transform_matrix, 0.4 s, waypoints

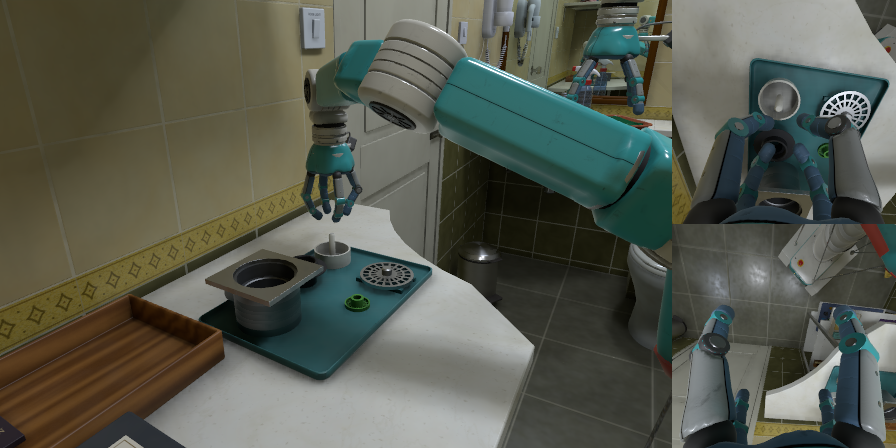R 419 21 288, 0 0 -100, 0 100 0, 126, tips 0 -73 123, 72 0 123, 0 72 123, -72 0 123. L 531 496 114, 0 0 -100, 0 -100 0, 38, tips 0 28 123, 24 0 124, 0 -24 124, -24 0 124. Base. Camera -226 746 400, 88 -30 -36, -33 -94 -2
right matrix: -1.000 0.002 -0.002 0.419 0.002 1.000 0.000 0.021 0.002 0.000 -1.000 0.288; gripper: 0.126; thumb: 0.000 -0.073 0.123; index: 0.072 0.000 0.123; middle: 0.000 0.072 0.123; ring: -0.072 0.000 0.123
left matrix: 1.000 0.001 -0.004 0.531 0.001 -1.000 0.001 0.496 -0.004 -0.001 -1.000 0.114; gripper: 0.038; thumb: 0.000 0.028 0.123; index: 0.024 0.000 0.124; middle: 0.000 -0.024 0.124; ring: -0.024 0.000 0.124
base: 0.000 0.000 0.000

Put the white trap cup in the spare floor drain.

right matrix: -1.000 0.002 -0.001 0.419 0.002 1.000 0.000 0.021 0.001 0.000 -1.000 0.288
left matrix: 1.000 0.001 0.001 0.535 0.001 -1.000 0.002 0.496 0.001 -0.002 -1.000 0.091; gripper: 0.012; thumb: 0.000 0.012 0.117; index: 0.004 0.000 0.115; middle: 0.000 -0.005 0.115; ring: -0.005 0.000 0.115
